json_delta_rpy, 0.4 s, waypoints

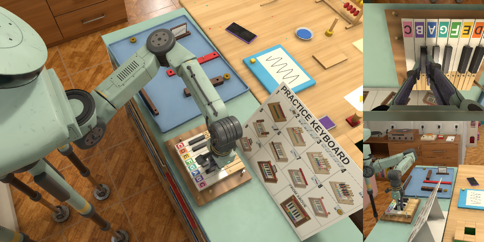R 575 -260 66, 0 0 -100, 0 100 0, 11. Base. Camera 293 -545 1012, 23 45 -86, 89 -46 0

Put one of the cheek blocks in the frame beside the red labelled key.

{"arm": {"position": {"x": 0.0, "y": 0.1, "z": -0.2}, "rotation": {"roll": 0.0, "pitch": 0.1, "yaw": 0.0}, "grip": 0.22}, "base": {"forward": -0.1, "left": 0.0, "turn_left": 0.0}}
